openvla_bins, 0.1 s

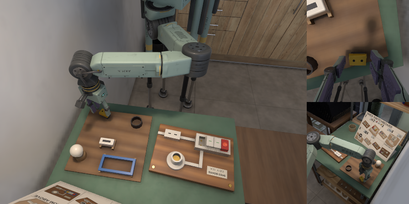R -218 32 761, 1 60 80, -89 -35 28, 52. Base. Camera 1476, -1 -60 -80

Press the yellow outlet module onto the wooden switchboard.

128 130 131 128 128 128 111 128 128 128
